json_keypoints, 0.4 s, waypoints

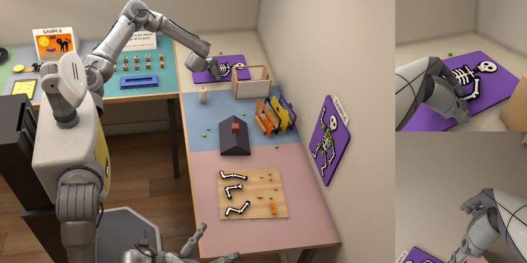R 434 -403 295, 84 54 3, 54 -84 0, 104, tips 9 -10 133, 25 112 135, 7 113 135, -11 113 131. L 666 587 16, 52 -9 -85, -19 -98 -1, 3, tips 17 -34 122, 20 -59 124, 7 -47 73, -11 -44 65. Base. Camera 303 -826 1233, 12 65 -75, 98 -18 0
{"right": {"points": [332.8, -467.9, 292.2, 400.4, -351.0, 295.1, 467.2, -455.2, 295.4], "thumb": [8.8, -9.9, 133.1], "index": [24.9, 112.2, 134.9], "middle": [6.5, 112.7, 135.3], "ring": [-11.4, 113.1, 131.4]}, "left": {"points": [603.9, 598.0, 118.3, 664.3, 575.9, 16.3, 668.6, 598.3, 16.6], "thumb": [16.9, -33.9, 122.4], "index": [19.6, -58.8, 124.3], "middle": [6.5, -47.1, 73.1], "ring": [-10.8, -44.5, 64.9]}, "base": [0.0, 0.0, 0.000]}

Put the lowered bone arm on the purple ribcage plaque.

{"right": {"points": [332.7, -468.7, 291.7, 400.3, -351.9, 294.8, 467.1, -456.0, 295.0]}, "left": {"points": [607.3, 596.3, 125.5, 665.8, 576.5, 22.1, 669.5, 596.6, 22.4], "thumb": [17.9, -37.9, 121.7], "index": [20.1, -54.8, 122.4], "middle": [6.4, -47.2, 72.6], "ring": [-10.8, -45.4, 64.1]}}
